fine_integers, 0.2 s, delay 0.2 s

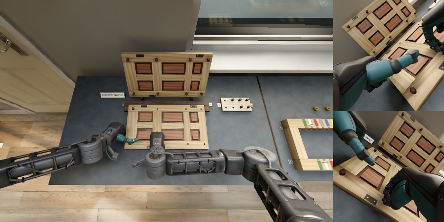R 327 53 56, 0 0 -100, 100 0 0, 6, tips 15 35 124, 23 56 126, 6 55 125, -11 43 56. L 368 226 64, 1 0 -100, -96 29 -1, 0, tips 109 -41 66, 20 -42 64, 6 -40 64, -10 -38 58. Base. Head 0 69. Camera 216 0 785, 36 0 -93, 0 -100 0
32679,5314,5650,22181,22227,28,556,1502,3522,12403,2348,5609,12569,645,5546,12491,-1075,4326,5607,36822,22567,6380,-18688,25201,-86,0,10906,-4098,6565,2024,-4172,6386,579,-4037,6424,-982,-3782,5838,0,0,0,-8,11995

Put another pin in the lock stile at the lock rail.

32668,5309,5634,22184,22229,-10,1041,1513,3183,12410,2374,5928,12568,656,5873,12500,-1077,4329,5600,36804,22564,6352,-18689,25204,-82,0,10921,-4051,6578,2030,-4117,6414,583,-4048,6427,-979,-3780,5847,-1,2,4,5,11995
